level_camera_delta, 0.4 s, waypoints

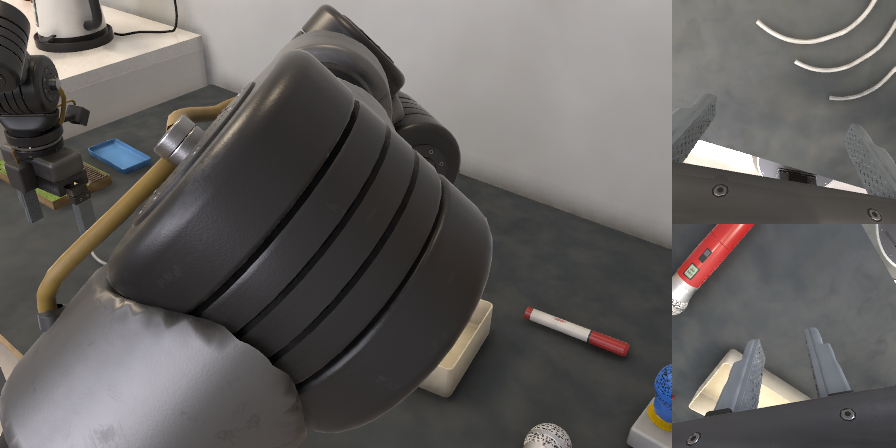R 41 433 439, 0 100 0, -93 0 -36, 36. L -396 513 790, 0 100 0, 84 0 -54, 110. Camera 619, -1 55 84, 100 2 0

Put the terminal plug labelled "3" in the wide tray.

R501500500501406500486 L500500500
